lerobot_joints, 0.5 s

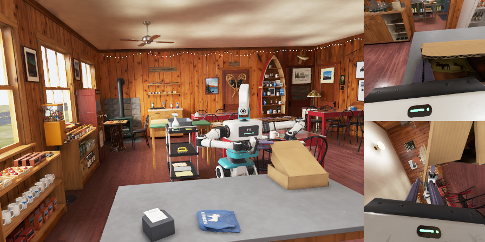R joints 83 57 -87 101 -2 36 25, 505 -39 238, 16 99 0, -48 7 -88, 30. L joints 108 54 -116 122 -155 53 93, 610 191 142, 89 -14 -44, -13 -99 6, 3. Torso joints 251. Base. Camera 1983 -1166 672, -95 28 -13, 29 96 -4
{"right_j1.pos": 82.8, "right_j2.pos": 56.8, "right_j3.pos": -87.1, "right_j4.pos": 101.3, "right_j5.pos": -1.9, "right_j6.pos": 36.2, "right_j7.pos": 25.4, "right_grip.pos": 24, "left_j1.pos": 108.4, "left_j2.pos": 54.2, "left_j3.pos": -115.8, "left_j4.pos": 121.7, "left_j5.pos": -154.7, "left_j6.pos": 52.8, "left_j7.pos": 92.9, "left_grip.pos": 2, "t1.pos": 251.3, "forward.pos": 0.0, "left.pos": 0.0, "turn_left.pos": 0.0}

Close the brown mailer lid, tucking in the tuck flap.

{"right_j1.pos": 82.7, "right_j2.pos": 56.7, "right_j3.pos": -87.0, "right_j4.pos": 101.1, "right_j5.pos": -1.9, "right_j6.pos": 36.3, "right_j7.pos": 25.4, "right_grip.pos": 21, "left_j1.pos": 108.5, "left_j2.pos": 54.1, "left_j3.pos": -115.7, "left_j4.pos": 121.5, "left_j5.pos": -154.3, "left_j6.pos": 52.7, "left_j7.pos": 92.9, "left_grip.pos": 3, "t1.pos": 251.3, "forward.pos": -0.1, "left.pos": 0.0, "turn_left.pos": 0.0}
